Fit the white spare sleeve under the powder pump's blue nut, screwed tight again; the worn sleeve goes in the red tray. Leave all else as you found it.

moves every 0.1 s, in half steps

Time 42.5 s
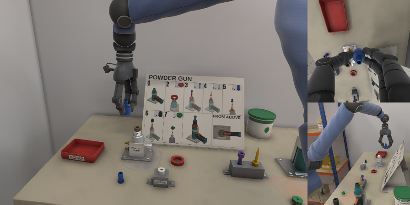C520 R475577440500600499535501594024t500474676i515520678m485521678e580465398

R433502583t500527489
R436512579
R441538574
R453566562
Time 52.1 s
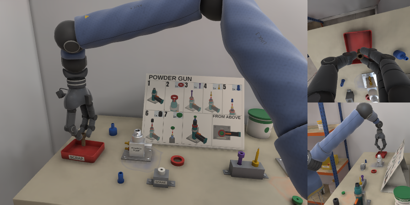C520 R438598421500600500535500594007t500484676i515513677m485516678e546482407

R500538498
R503526496
R501514496
R501504496
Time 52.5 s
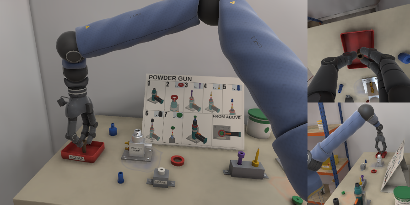C520 R438605421500600500535500594007t500484676i515513677m485516678e545485409

hold
Rt500520490i500487494m500481491
Rt500523489i500485493m500479490
Rt500518492i500488495m500483493
R500496498t500506498i500496499m500494498
Rt500499500i500501500m500501500
R500496498t500498500i500502500m500502500
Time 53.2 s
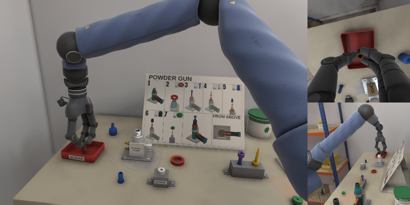C520 R438605421500600500535500594010t500483676i515514677m485517678e545485409

Rt500497500i500504500m500503500
Rt500496500i500505500m500504500
R500492498t500492500i500511501m500508500
R501472496
